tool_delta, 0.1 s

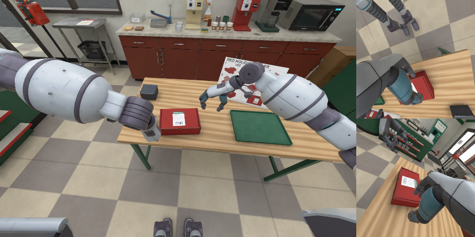R 187 508 477, 0 100 0, -96 0 29, 60, tips 21 18 153, 30 98 155, 6 98 155. L -121 497 359, -4 54 84, -26 -82 51, 38, tips 21 -18 153, 21 -99 154, 9 -54 93. Base. Head 0 52. Camera 715, 0 79 62, 100 0 0

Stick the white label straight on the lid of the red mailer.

R493484494500500503501t500500500i500500500m500500500 L500500501500500500501t500500500i500499500m500500499 B500500500
